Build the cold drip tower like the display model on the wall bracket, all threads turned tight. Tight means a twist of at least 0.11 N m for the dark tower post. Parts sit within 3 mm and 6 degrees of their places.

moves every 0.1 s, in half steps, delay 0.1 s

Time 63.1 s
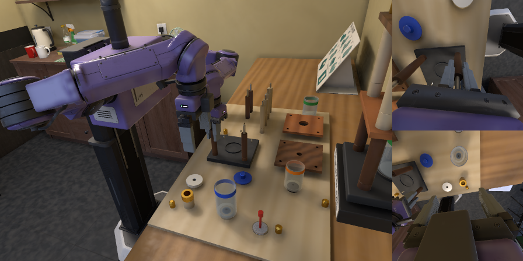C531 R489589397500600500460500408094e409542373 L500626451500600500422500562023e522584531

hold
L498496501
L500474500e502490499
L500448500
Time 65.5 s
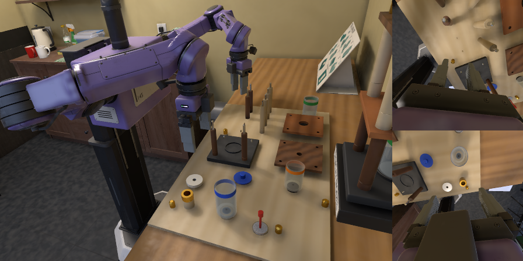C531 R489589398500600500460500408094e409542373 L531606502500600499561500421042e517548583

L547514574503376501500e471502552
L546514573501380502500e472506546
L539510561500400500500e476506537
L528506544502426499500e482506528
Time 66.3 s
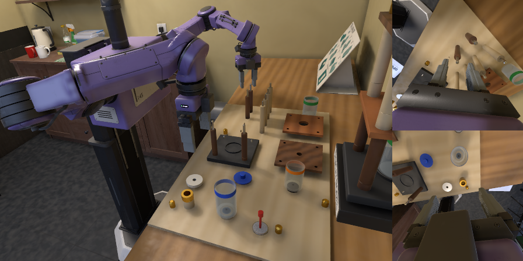C531 R489589397500600500460500408094e409542373 L542610520500600500599500511042e509549597

L500500500500500500500
L500504500
L498524501
L497548502
L497576502
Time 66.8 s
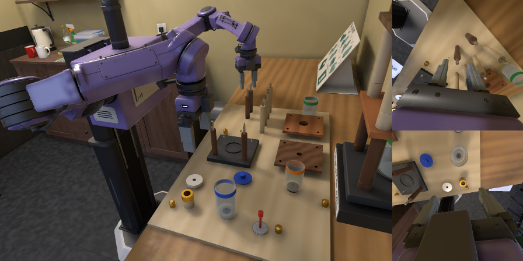C531 R489589397500600500460500408094e409542373 L542612520500600500599500511042e509550597

L498592501
L498590501
L498574501
L500544500
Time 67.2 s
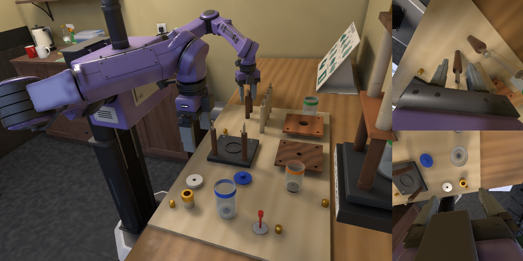C531 R489589398500600500460500408094e409542373 L542627520499600500599500511042e511554596

hold
hold
hold
L500498500500500500460
L500500500500500500460
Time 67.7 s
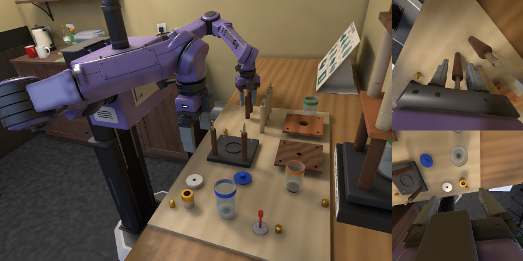C531 R489589397500600500460500408094e409542373 L542631520500600500599500511042e512555596

L500500500500500500469
hold
L500496500500496500500
L500476500500476500500e496496505
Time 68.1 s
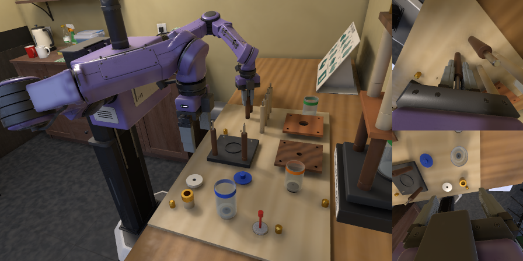C531 R489589397500600500460500408094e409542373 L542631520500600500599500511019e512555596

L498456494500450500500e496484500
L496448467500414500500e507464477
L490454433502388499500e522446441
L489466400502374499500e532434406
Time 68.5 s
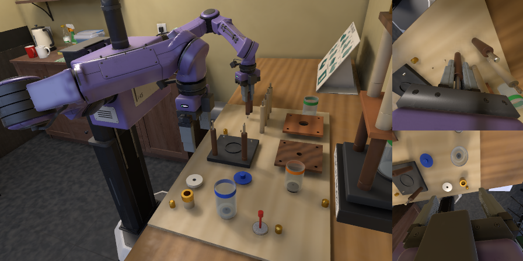C531 R489589398500600500460500408094e409542373 L542624517500600500589500546019e511553595

L486478381500368500500e530430386
L484484375497368499500e522434375
L484486375497366499500e512440369
L484486375499366498500e500444365
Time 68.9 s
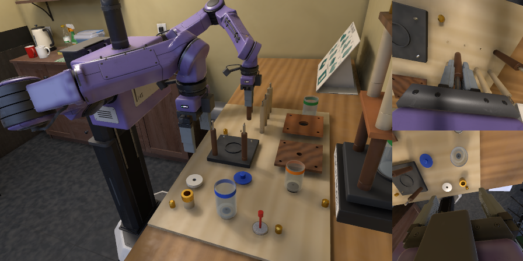C531 R489589397500600500460500408094e409542373 L540620496500600501527499596019e517540576

L484488375497366499500e487450364
L484492375497368499500e476458366
L485496384498372497500e470470375
L491512418499392498500
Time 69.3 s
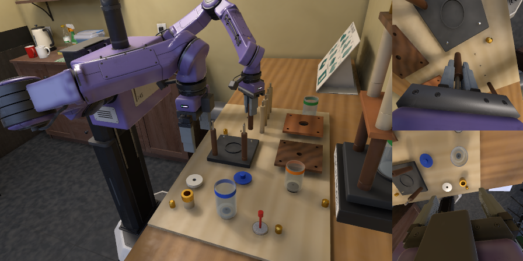C531 R489589397500600500460500408094e409542373 L537618474500600501447499585019e516531551

L494526454499418498500
L499524484497452499500
L501512497497478499500
L501502502
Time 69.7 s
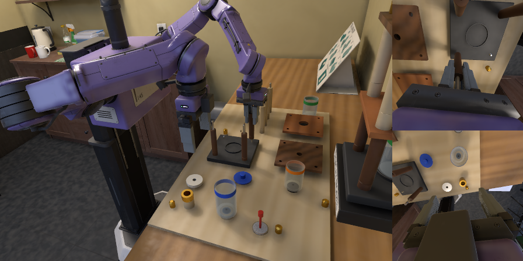C531 R489589397500600500460500408094e409542373 L536622465501600500414500551019e512529536

hold
hold
hold
L500502500
hold
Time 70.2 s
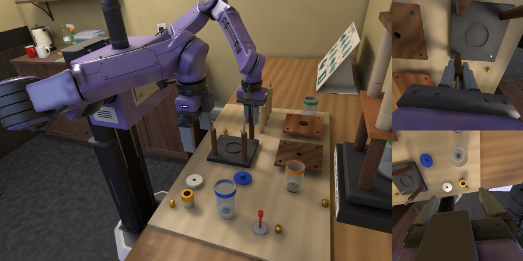C531 R489589397500600500460500408094e409542373 L536622465501600500414501550019e512529536

L498506501
L500510500
L500514500
L500514500
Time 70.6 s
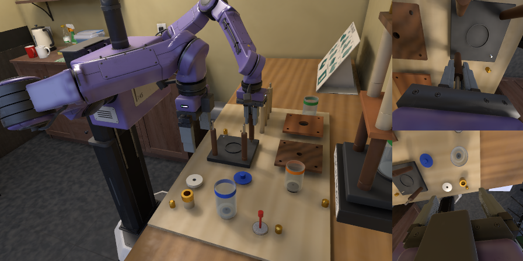C531 R489589397500600500460500408094e409542373 L536623465501600500414501550019e512529536

L500512500
L498512501
hold
hold
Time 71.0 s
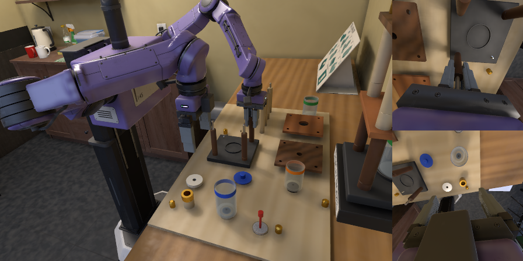C531 R489589397500600500460500408094e409542373 L536625465500600500414500550019e513530535

hold
L500504500500550500500e519522514
L500504500501600502500
L498504501501636502500e537548531
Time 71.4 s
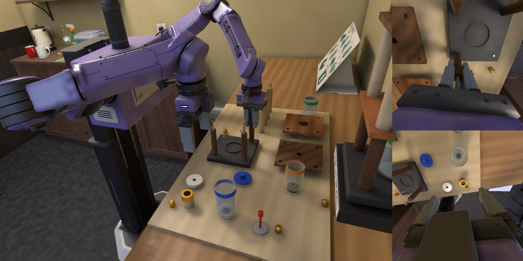C531 R489589397500600500460500408094e409542373 L536625465501600500423500563019e513531536

L498504501501644502500
L498504501501644502500e532550527
L498504501501644502500
L498504501501644502500e526552522
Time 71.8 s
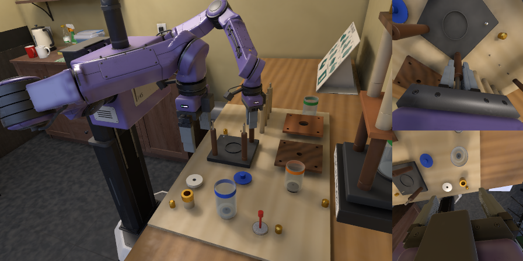C531 R489589397500600500460500408094e409542373 L536625465501600500500500600019e519538541

L498504501501646502500
L498504501501646502500e521554518
L500504500501646502500
L500504500501644502500e516552514
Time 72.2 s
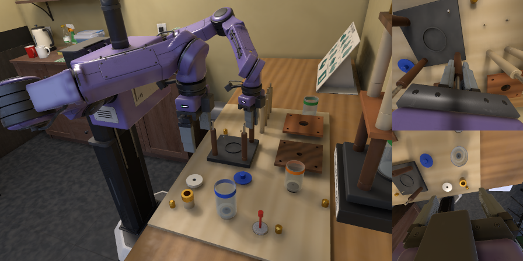C531 R489589397500600500460500408094e409542373 L536626465501600500578500562019e523547545

L500504500501644502500
L500504500501646502500e511546510
L500504500500646500500e510546508
L500504500500646500500
